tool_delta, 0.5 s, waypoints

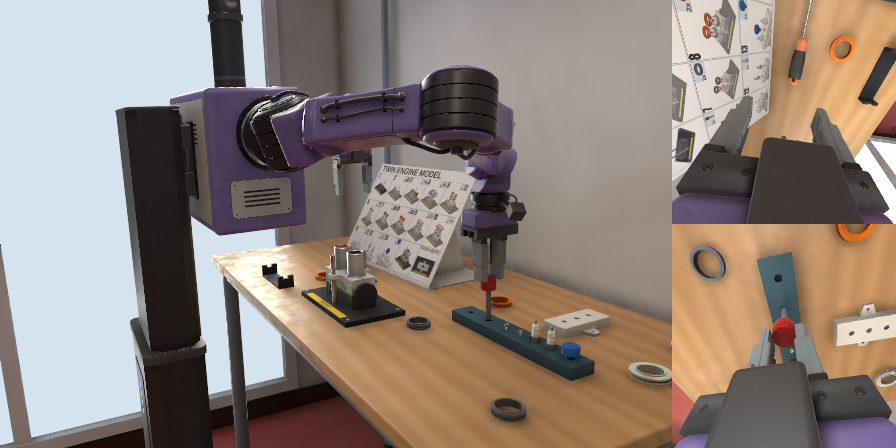R 274 300 999, 0 100 0, 91 0 42, 27. L 39 200 1491, 0 100 0, -91 0 -40, 72. Base. Camera 416, -1 19 98, 100 4 0

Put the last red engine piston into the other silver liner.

R516490355500500500473 L552580606500500499500 B500500500
